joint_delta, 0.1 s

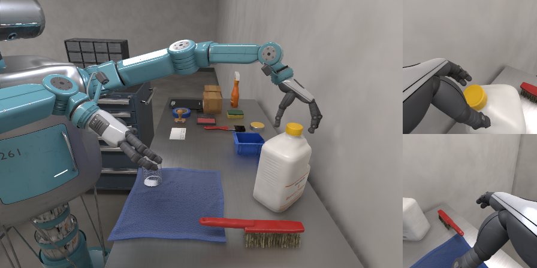R joints 106 -2 -88 109 -138 82 -31, 415 193 1168, 18 72 -67, 97 -25 0, 96, tips 15 -35 108, 21 128 109, 4 128 110. L joints -53 125 51 41 121 -56 9, 605 576 1171, 11 -24 -97, -90 -44 0, 80, tips 15 1 125, 21 -95 126, 4 -94 125. Torso joints 340. Camera 827 -55 1456, -61 64 -47, 71 70 3

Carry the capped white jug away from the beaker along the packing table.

R500500500501500500500500i500500501m500500501 L509510504476504477489499t500500500i500500500
